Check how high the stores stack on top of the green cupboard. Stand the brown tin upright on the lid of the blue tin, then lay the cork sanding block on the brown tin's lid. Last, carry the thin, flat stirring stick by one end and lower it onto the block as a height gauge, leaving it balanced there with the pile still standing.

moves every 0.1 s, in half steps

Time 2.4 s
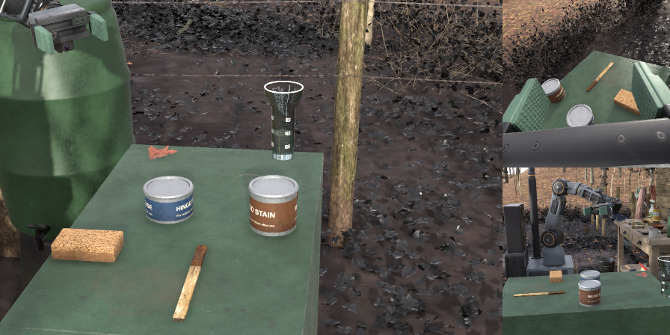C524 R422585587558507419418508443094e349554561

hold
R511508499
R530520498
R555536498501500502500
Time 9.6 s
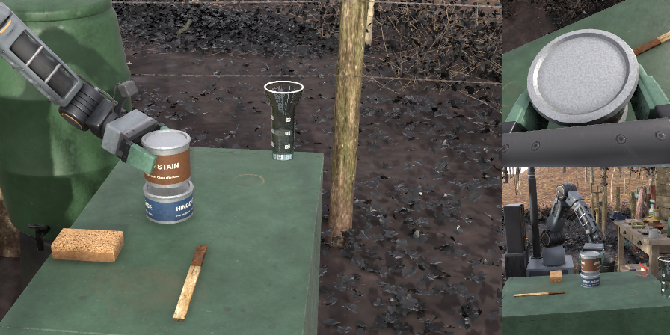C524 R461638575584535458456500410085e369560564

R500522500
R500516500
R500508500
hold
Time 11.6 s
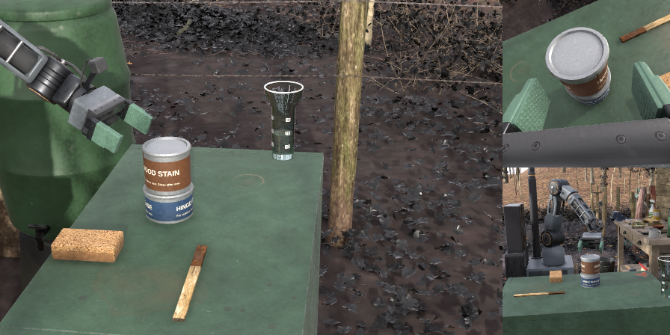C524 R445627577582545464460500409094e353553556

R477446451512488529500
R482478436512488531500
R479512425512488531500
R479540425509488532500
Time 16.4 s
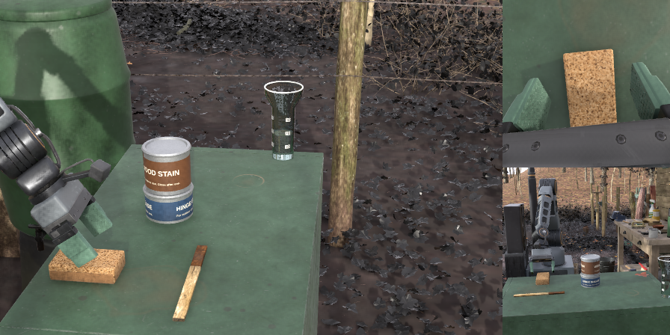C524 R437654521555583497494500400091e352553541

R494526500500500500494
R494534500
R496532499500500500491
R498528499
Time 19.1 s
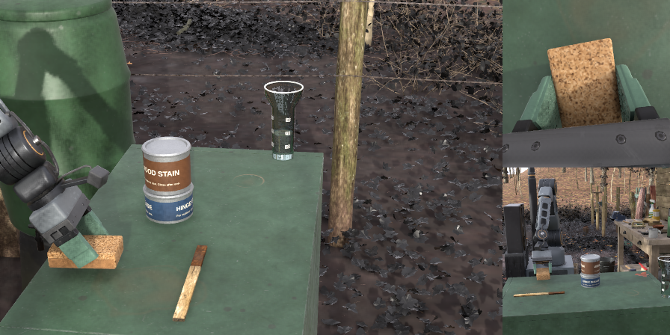C524 R436656521555583497495500400061e353553540

R504442507500484500500
R506428514500476500500
R510418524500470500500
R514416536500464500500
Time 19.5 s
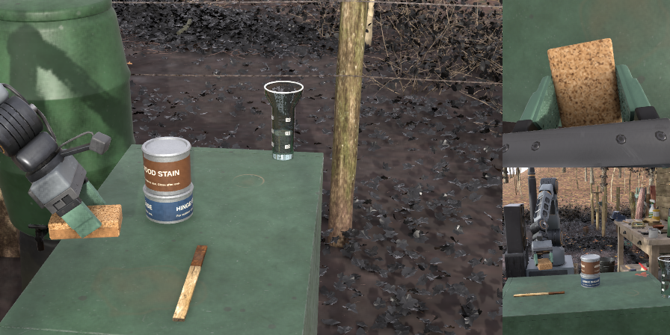C524 R437642524555583506510500401061e344551543

R521422548500462500500
R526430558500462500500
R534444569502462501500
R538456576502460501500
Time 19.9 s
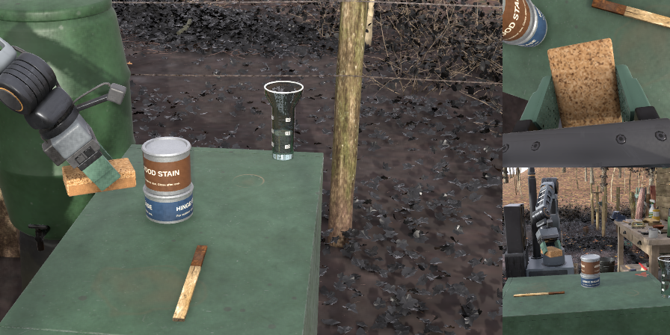C524 R442627535551583520537500407061e341551544

R540468583500460500500
R541476585500462500500
R541484585502462501500
R541490585502462499500
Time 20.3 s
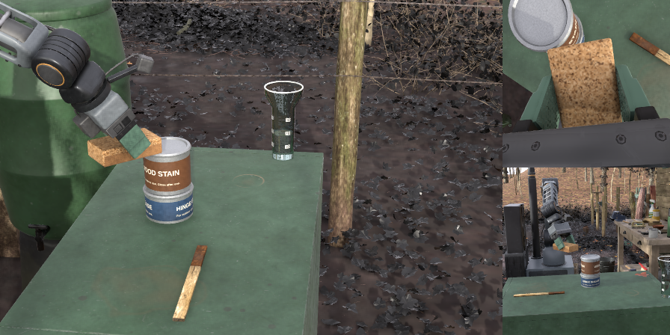C524 R451621553543584533561500421061e349552544

R542494588502462499500
R541500585501464498500
R538508576500472500500
R530512561502484501500
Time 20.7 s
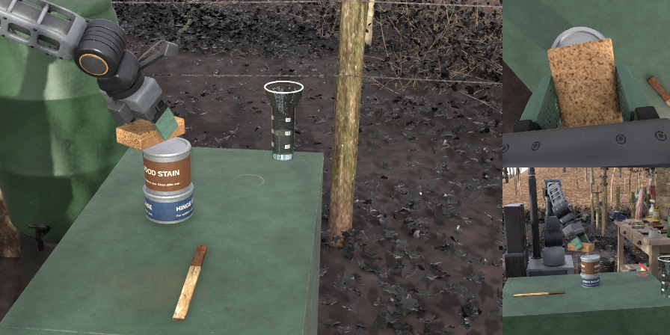C524 R459621570534584543579500438061e360554546

R524512547502492499500
R517512532
R509510517
hold
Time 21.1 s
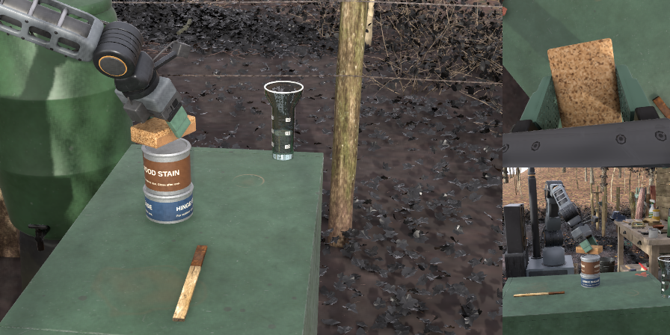C524 R462624577533583545581500441061e365556547

R500500500
hold
R500500500
R500508500
R500516500
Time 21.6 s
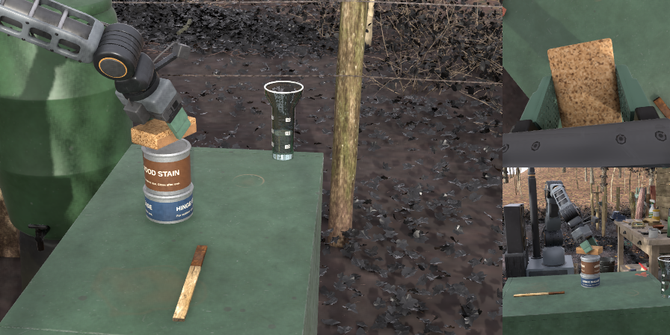C524 R462625577533583545581500441061e366556547

R500520500
R500518500
R500514500
R500512500
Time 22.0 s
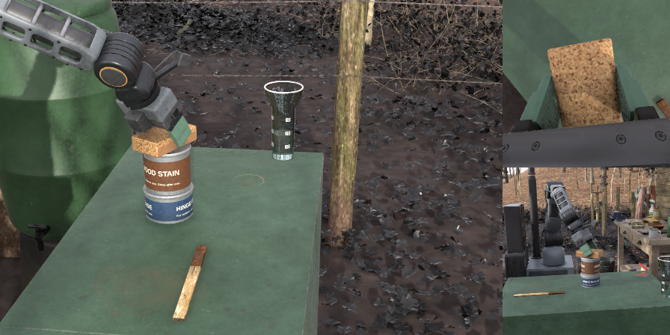C524 R462628577533583545581500441061e367557547

hold
hold
R500506500499500502523
hold
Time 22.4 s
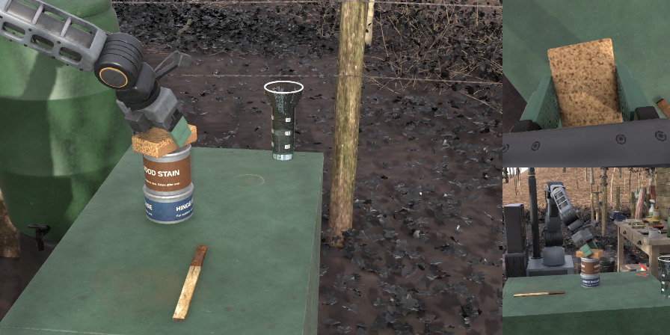C524 R462628577533583545581500441062e367557547

hold
hold
hold
hold
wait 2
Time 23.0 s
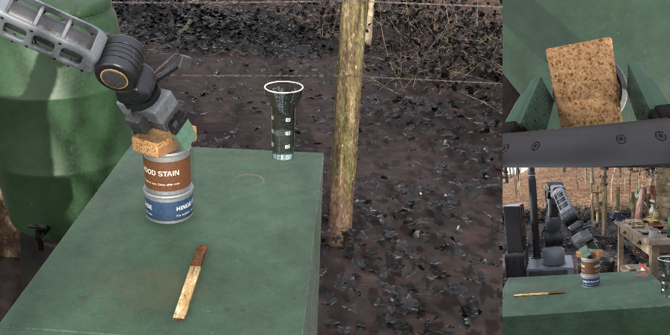C524 R462629577532583545581501441084e367557548

R497476495
R495454488500500500497
R497436474498498499500
R506436458500494500500
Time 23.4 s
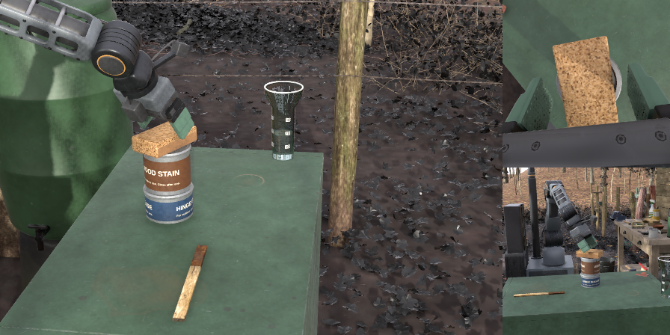C524 R462621575532583545581500441082e364556547

R524452434500486500493
R538476415498478501487
R545512411497472503500
R545540420498472501493
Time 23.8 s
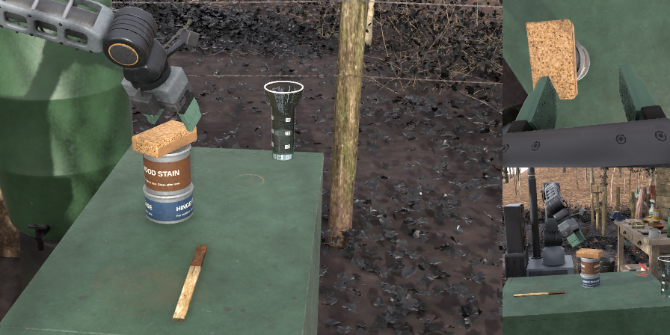C524 R468615559525584548588500453068e373559542

R537568434498472501500
R529584446496472501492
R521596458496472501500
R516600467498472501494
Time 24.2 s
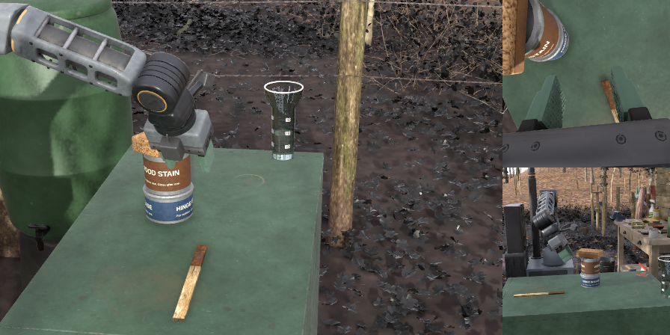C524 R475632547514585550596500472053e387568536

R512602472498474499500
R511600476498476499500
R508588481498484499500
R507572485498492499500
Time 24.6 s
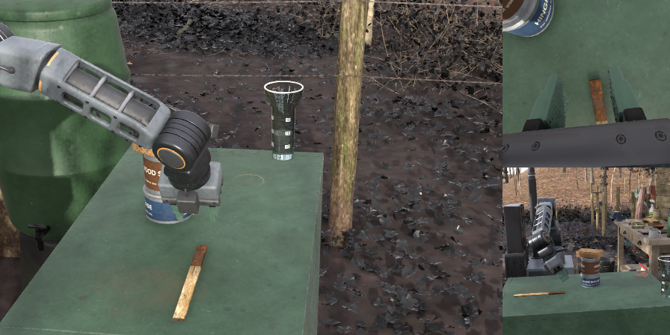C524 R477652542505586551599500489047e397579533

R505554491
R504538493
R501520496
hold
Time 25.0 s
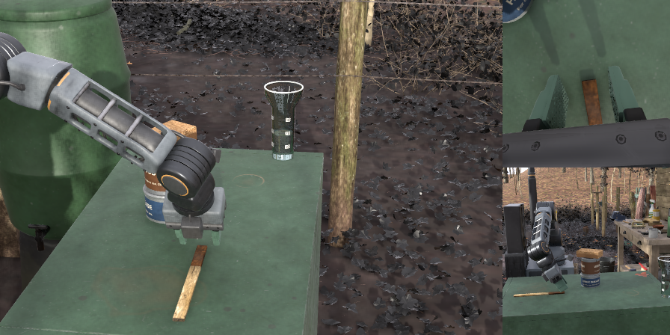C524 R478661540505586550600500490047e400583531

R500500500
hold
R500502500500500500492
R500508500
R500516500500500500487
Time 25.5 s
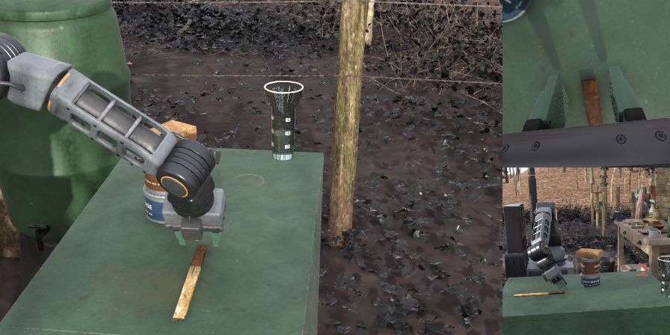C524 R478662540505586550599500490047e400583531

R502520499
R502518499
hold
R500506500
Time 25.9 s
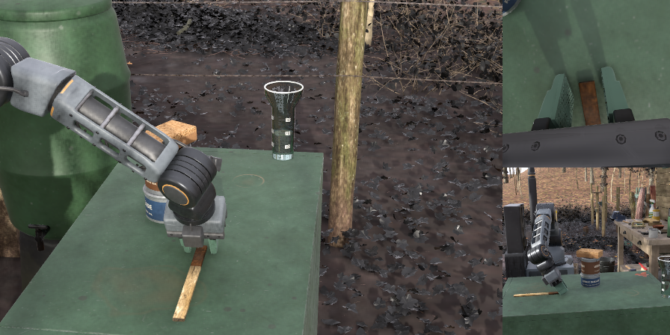C524 R479664540505586550599500490034e401584531

hold
hold
R500502500500500500492
R500500500500500500474
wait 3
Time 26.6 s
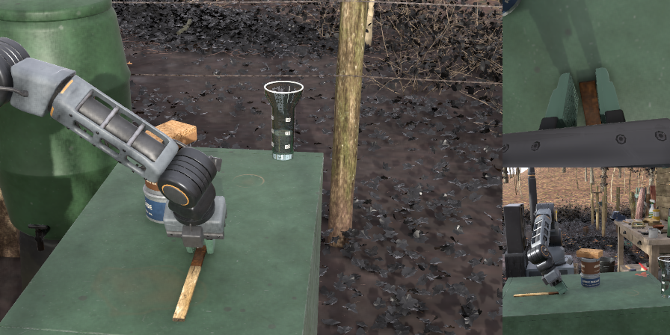C524 R478664540505586550599500490019e401585531

hold
hold
hold
hold
R498480506
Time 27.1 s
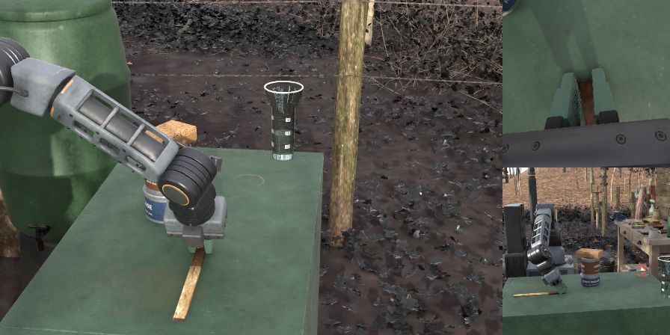C524 R478664540505586550599500490017e401584531

R496458513
R494436519
R495424524
R494408527
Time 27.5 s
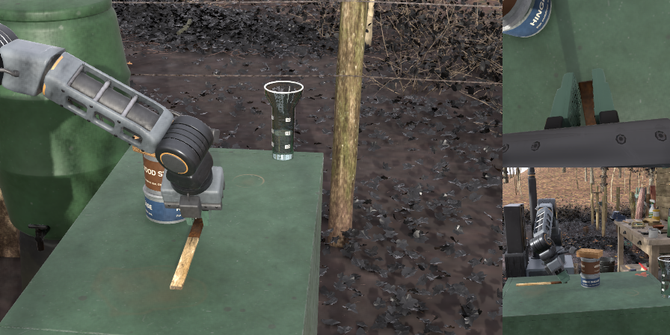C524 R478650544505586550599500490017e397579533

R492398533
R490394539
R489396545
R488402555
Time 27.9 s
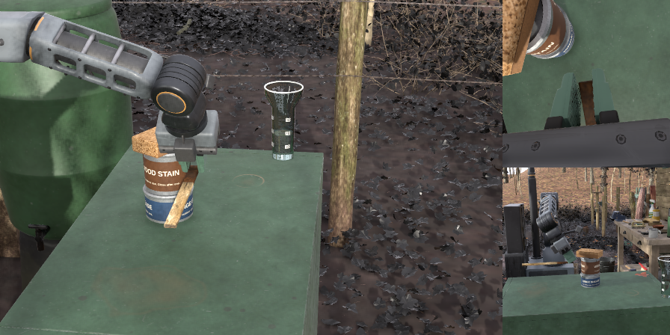C524 R475629553505586550599500490017e391571538

R485410564
R482424580500500500500
R479442592
R476468601
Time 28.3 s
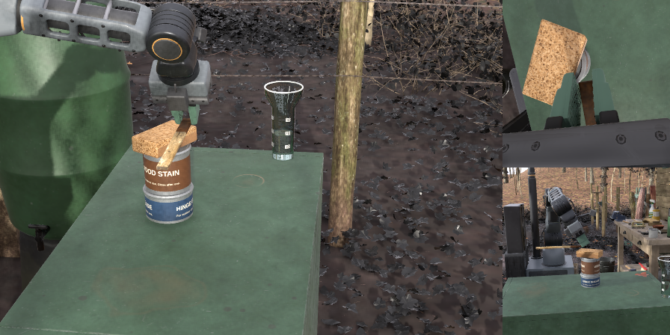C524 R471614570505586550599500490017e385566544

R474488607
R474502609
R475510603
R480516588
